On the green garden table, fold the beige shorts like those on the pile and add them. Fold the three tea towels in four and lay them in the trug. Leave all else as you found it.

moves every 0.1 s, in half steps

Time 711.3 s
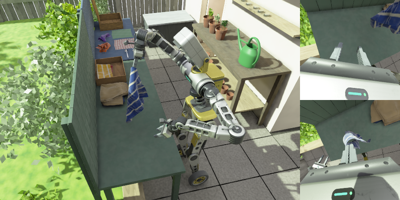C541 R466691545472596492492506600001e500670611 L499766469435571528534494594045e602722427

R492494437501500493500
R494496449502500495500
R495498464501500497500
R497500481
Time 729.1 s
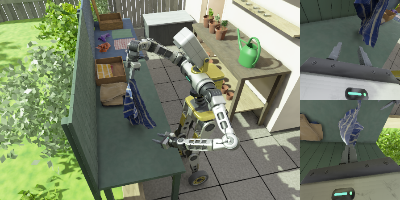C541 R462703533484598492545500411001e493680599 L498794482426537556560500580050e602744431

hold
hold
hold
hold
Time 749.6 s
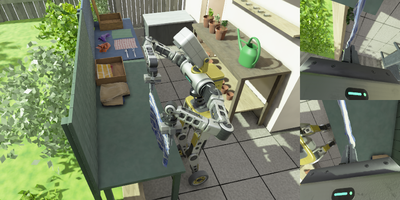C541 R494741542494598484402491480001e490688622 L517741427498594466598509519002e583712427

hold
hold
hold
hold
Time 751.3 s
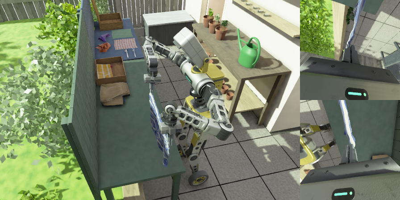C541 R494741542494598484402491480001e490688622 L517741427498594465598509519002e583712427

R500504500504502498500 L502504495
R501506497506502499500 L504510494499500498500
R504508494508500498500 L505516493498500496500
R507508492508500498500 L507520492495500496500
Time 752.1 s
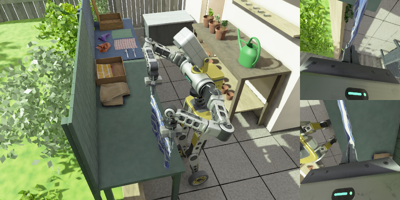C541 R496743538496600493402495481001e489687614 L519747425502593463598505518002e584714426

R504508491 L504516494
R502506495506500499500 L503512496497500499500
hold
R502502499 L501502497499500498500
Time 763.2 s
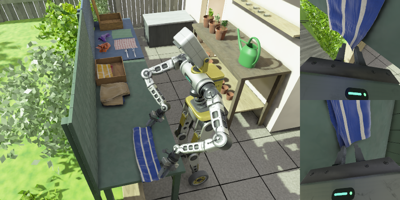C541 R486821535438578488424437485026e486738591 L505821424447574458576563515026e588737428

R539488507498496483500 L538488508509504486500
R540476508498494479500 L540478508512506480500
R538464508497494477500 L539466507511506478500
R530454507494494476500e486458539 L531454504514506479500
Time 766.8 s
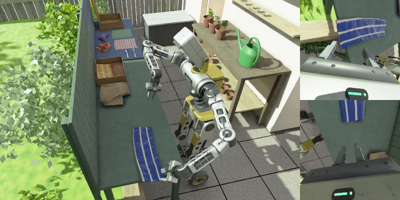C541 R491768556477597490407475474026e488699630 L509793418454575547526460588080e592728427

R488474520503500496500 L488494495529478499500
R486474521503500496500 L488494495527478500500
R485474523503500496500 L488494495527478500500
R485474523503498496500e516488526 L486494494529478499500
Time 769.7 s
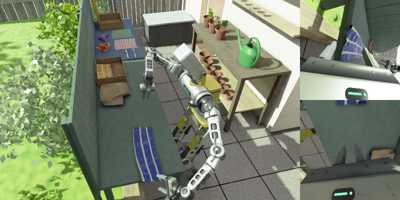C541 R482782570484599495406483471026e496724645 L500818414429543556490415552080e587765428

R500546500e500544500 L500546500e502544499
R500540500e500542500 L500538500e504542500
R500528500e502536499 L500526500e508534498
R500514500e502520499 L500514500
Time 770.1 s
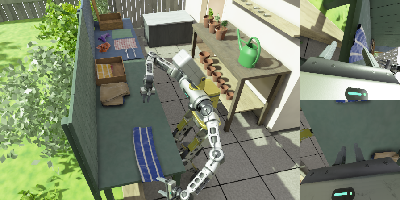C541 R482790570484599495406483471026e496733645 L500827414429543556490415552080e587774428

hold
hold
hold
hold
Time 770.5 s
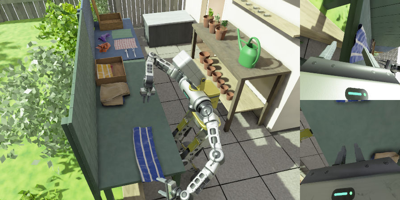C541 R482791570484599495406483471026e496734645 L500827414429543556490415552080e587775428

L500502500500498500520
R500500500 L491502505
L480504510
L466506517499498503500
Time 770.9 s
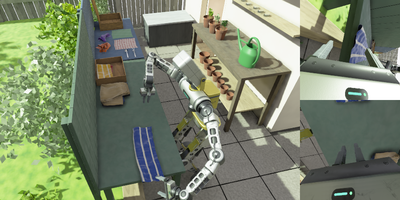C541 R482791570484599495406483471026e496734645 L498827415429543556490415552100e587775428

L457506522499496503505e488524506
L457508526501496502500e488526508
L461510529e488522508
L460510532e484520508
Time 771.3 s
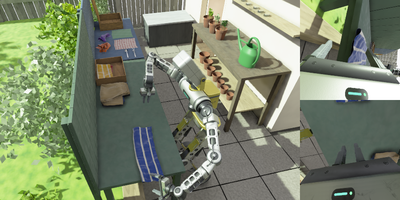C541 R482791570484599495406483471026e496734645 L489829421427542554490415552105e584780430

L463512533500498500500e487524509
L469520532e488526511
L478528527e489528513
L488530515e489526513
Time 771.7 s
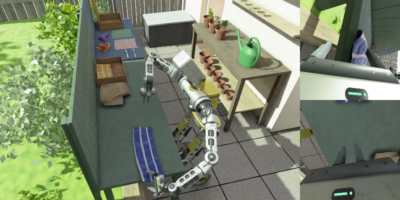C541 R482791570483599495406483471026e496733645 L482833427427542554489415552105e581785432

L496526506e491520509
L499514503
hold
hold
L501500497498500501500
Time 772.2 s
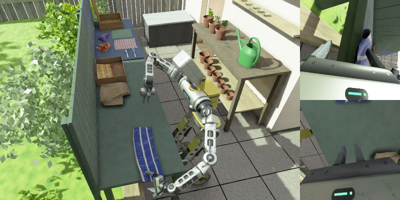C541 R482791570484599495406483471026e496733645 L482837428427542553489415552105e580788434

L501500493493500499500
L503502487487500497500
L503500487485502497500
L503500492487502497500
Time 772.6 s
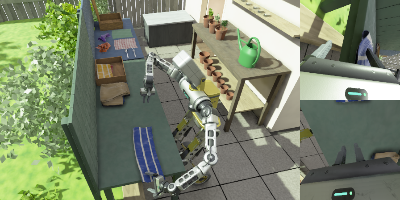C541 R482791570484599495406483471026e496733645 L482837426427547550489420558105e581786433

L500500496
hold
hold
hold
L500502500
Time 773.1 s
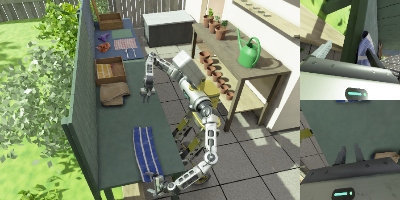C541 R482791570484599495406483471026e496733645 L482837426428548549488421560105e581786432

L500504500
L501506502
L501508502
L498510501
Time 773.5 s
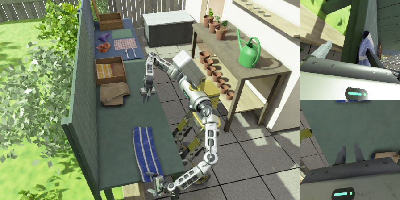C541 R482791570483599495406483471026e496733645 L482837426427548549489421560106e581786433

L500512500
hold
hold
L501510502
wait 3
L502510499
L501508497
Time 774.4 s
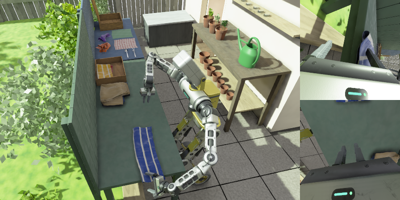C541 R482791570484599495406483471026e496733645 L482837426427547550489420559106e580787433

L501508493
L503510489
L503508489
L503508487
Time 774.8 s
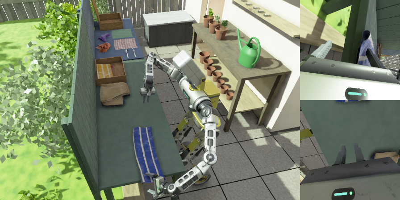C541 R482791570484599495406483471026e496733645 L482837424427547550489420560106e579787433

L504508487
L504508487
L504508487
L504508487
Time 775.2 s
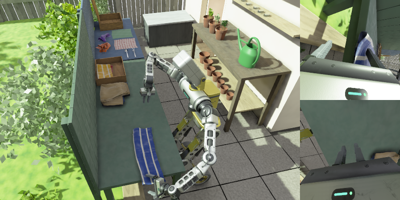C541 R482791570484599495406483471026e496733645 L483837422427547550489420560106e578787433

L503508489
L503510492
hold
L503508496
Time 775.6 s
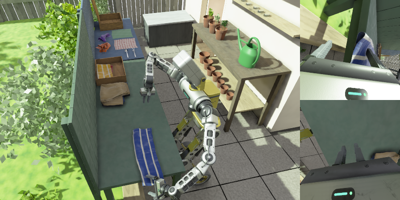C541 R482791570483599495406483471026e496733645 L483837421427547550489420560106e577787434

hold
hold
hold
L502498499499498498494
L504490503504498498469
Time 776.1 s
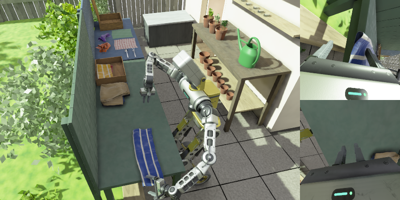C541 R482791570484599495406483471026e496733645 L483835421427546550489420558087e578787433

L508484507511500499500
L514490511520500499500
L515484517527500504500e513516504
L519484519528500506500e515524508
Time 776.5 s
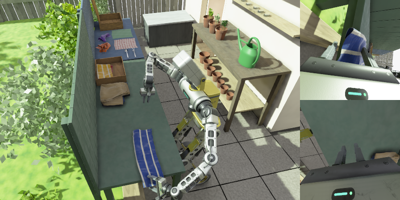C541 R482791570484599495406483471026e496734645 L486832424426537556490411545075e581788433

L518490518525500505500e514522509
L515494512518500504500e513514507
L508498507510500502500e505508504
hold
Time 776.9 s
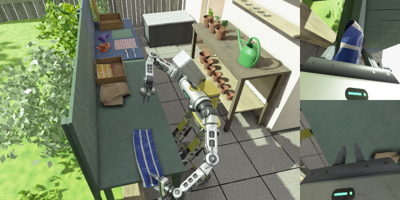C541 R482791570484599495406483471026e496733645 L488831426425528560492407535075e583791435

hold
hold
L500500500500500500495
L499496503
L500492504501502502500
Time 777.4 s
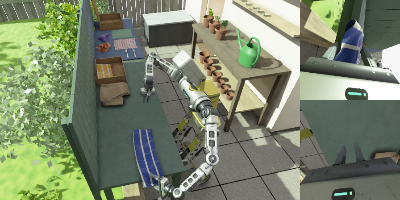C541 R482791570484599495406483471026e496733645 L488831426425528560492406535070e583791435

L500488504502502504494
L498488505e504506503
L499490503500500500488e505506502
L500490500e503504501
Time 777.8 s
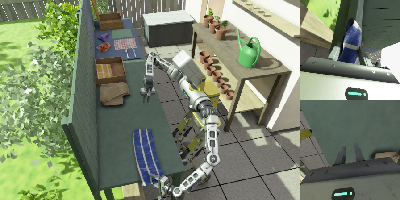C541 R482791570484599495406483471026e496733645 L488828427425527561494406534052e584792435

L500490496500500500488e503502501
L502490495
L502492495500500500490
L501492493
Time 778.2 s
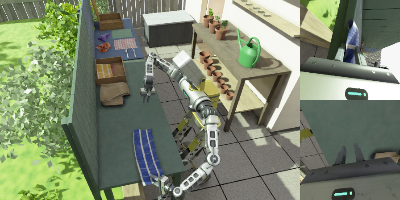C541 R482791570484599495406483471026e496734645 L488826426425527561494406534030e584791435

L500496496
L501498497
hold
hold
L500500500500500500488
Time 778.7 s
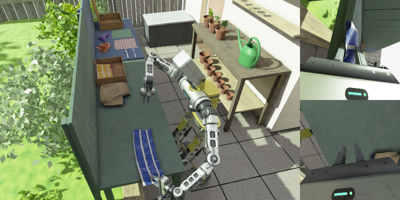C541 R482791570484599495406483471026e496734645 L489826425425527561494406534030e584791435

L501504497502500499500
L500506496502500499491
L500506496
L500506496500500500495
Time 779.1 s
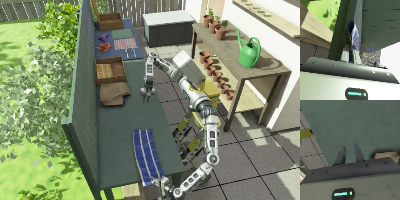C541 R482791570484599495406483471026e496734645 L489827424426527561493406533009e583792435

L500506496
hold
L501506497
hold
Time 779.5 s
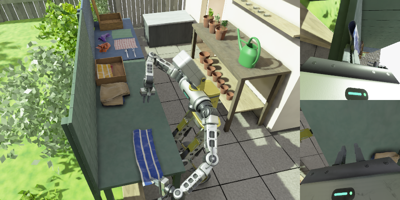C541 R482791570484599495406483471026e496734645 L489827424425526561494406533003e582792435

hold
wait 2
L500492504495498498500
L498474510489498497500
L497452520482500496500
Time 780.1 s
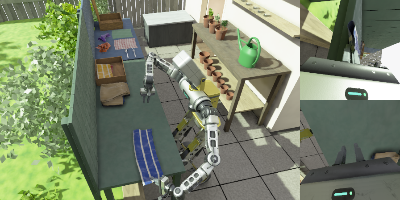C541 R482791570484599495406483471026e496734645 L488824425425529560493407536003e585790434

L494436528479500495500
L494432532479500495500
L493434535482500496500
L493434539485500497500
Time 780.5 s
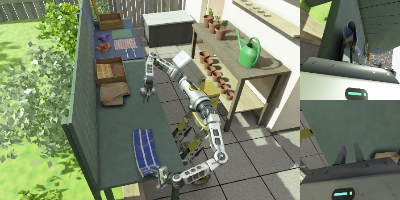C541 R482791570484599495406483471026e496734645 L487810432427540555490414549003e593780430

L492434542486500498500
L492436542486500498500
L491438543485500497500
L492438545485500497500
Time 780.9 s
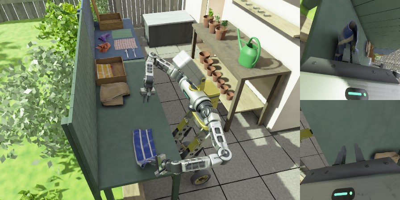C541 R482791570484599495406483471026e496734645 L485797441427548550488420559003e596772428

L490438546486500498500
L490440546490500498500
L491438548495500498500
L489438548495500498500
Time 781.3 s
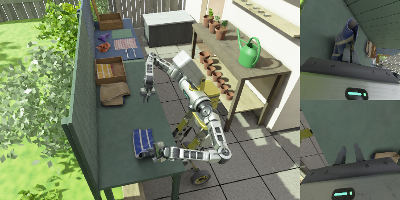C541 R482791570484599495406483471026e496734645 L483783451428553545486425565003e593769427

L490440550496502500500e468494499
L490442550496502500500
L491442552495500498500
L489442553495500498500
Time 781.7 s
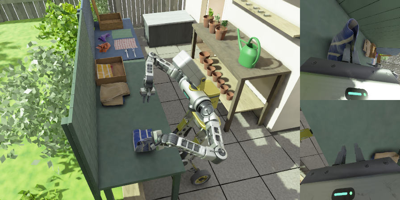C541 R482791570483599495406483471026e496733645 L481770462429555544486428568003e586768427

L488442551495500498500
L488440551496500500500
L489440553496500500500
L490442555
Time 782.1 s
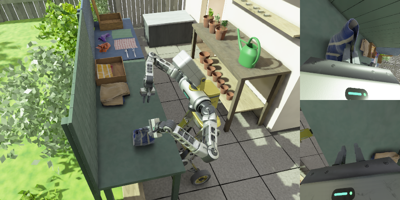C541 R482791570484599495406483471026e496733645 L478757473429557541485431571003e573766428

L490442555
L489442553
L489442553
L490444555
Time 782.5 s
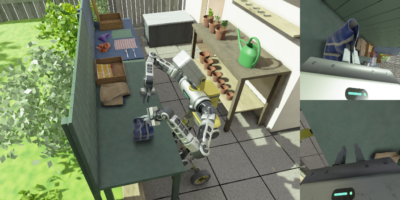C541 R482791570484599495406483471026e496733645 L476745485429557541485431571003e560761432

L490444555
L488444556
L489444553
L491454543
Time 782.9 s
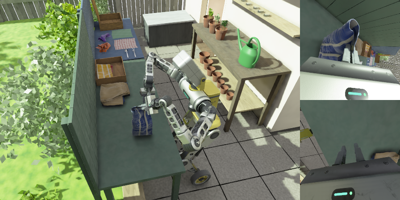C541 R482791570484599495406483471026e496733645 L474733497429557541485431571003e548753438

L494468532e478470518
L498484517
hold
hold
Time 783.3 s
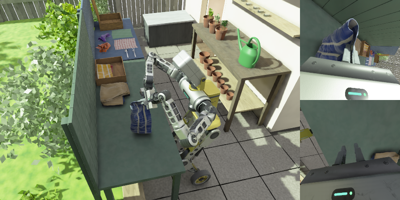C541 R482791570483599495406483471026e496733645 L473728501429557541485431571003e545749441

hold
hold
L500498500
R500492500 L500492500
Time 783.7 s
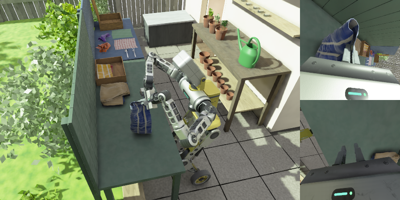C541 R482791570484599495406483471026e496733645 L473728501429557541485431571003e545749441

R500480500e500482500 L500480500e500478500
R500466500e500466500 L500466500e502464499
R500456500e500458500 L500456500e500456500
R500448500e500456500 L500448500e497452504
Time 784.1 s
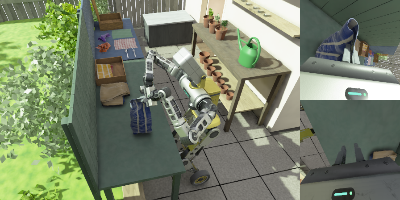C541 R482784570484599495406483471026e496727645 L473722501429557541485431571003e545742441

R500448500e500454500 L500448500e497450504
R500456500e500456500 L500454500e500454500
R500460500e500458500 L500460500e500458500
R500460500e500458500 L500460500e500460500
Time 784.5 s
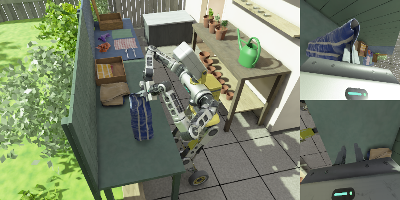C541 R482774570484599495406483471026e497718645 L473711501429557541486431571003e545732441

R500460500e500458500 L500460500e500460500
R500460500e500458500 L500460500e500458500
R500458500e500458500 L500458500e500458500
R500458500e500458500 L500456500e500456500
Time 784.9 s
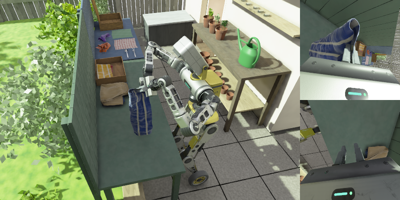C541 R482764570484599495406483471026e497708645 L473702501429557541485431571003e545723441

R500460500e500460500 L500458500e500458500
R500462500e500460500 L500462500e500462500
R500462500e500462500 L500464500e502462499
R500468500e498464501 L500468500e501466497
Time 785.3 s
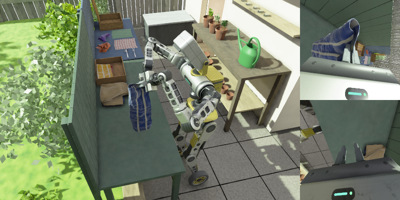C541 R481756570484599495406483471026e497700645 L473694501429557541485431571003e545714441

R500480500e497472499 L502480499e503474496
hold
L500500500
hold
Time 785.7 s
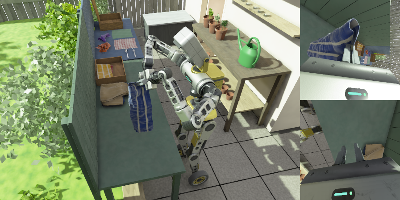C541 R482754570484599495406483471026e496696645 L473691501429557541485431571003e545711441

hold
L500498500
hold
hold
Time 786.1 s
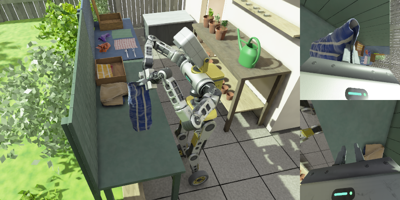C541 R482753570484599495406483471026e496696645 L473691501429557541485431571003e545711441

hold
hold
hold
hold
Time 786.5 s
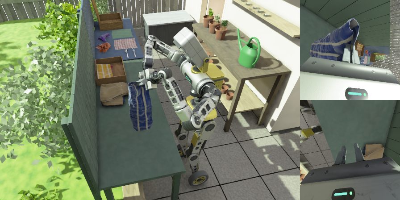C541 R481753570484599495406483471026e496696645 L473691501429557541486431571003e545711441

hold
hold
hold
hold
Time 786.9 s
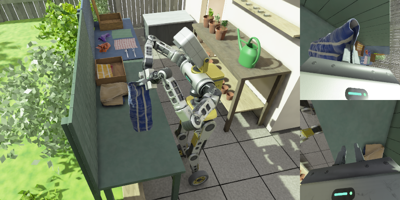C541 R481753570484599495406483471026e496696645 L473691501429557541486431571003e545711441

hold
hold
hold
hold
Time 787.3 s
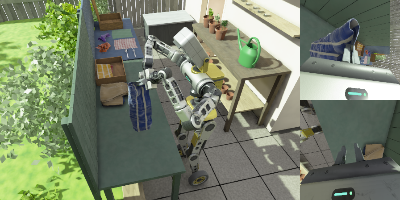C541 R481753570484599495406483471026e496696645 L473691501429557541486431571003e545711441

hold
hold
hold
L504472498496500500500
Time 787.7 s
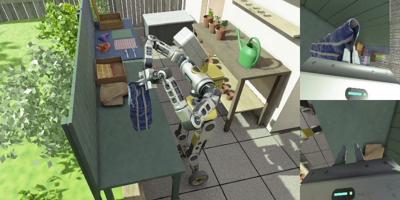C541 R481753570484599495406483471026e496696645 L473691501429557541486431571003e545711441

L507450496493500499500
L506460499
hold
L499498498
